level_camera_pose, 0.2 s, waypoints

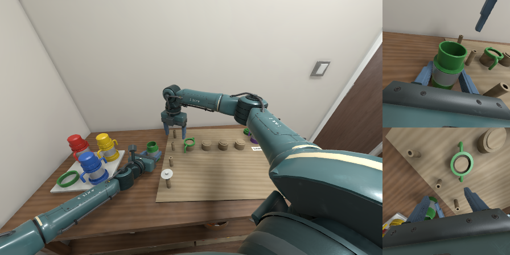R -79 384 510, -1 100 0, 93 1 -37, 82. L -192 468 467, 23 31 92, 97 1 -24, 57. Base. Head -35 34. Camera 1331, 0 56 83, 100 0 0
R480596377499600500593501463082 L452617367523531592597501476057 B500500500 E500500

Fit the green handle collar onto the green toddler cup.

R491600381499600500593500463082 L452617367523531592597501476048
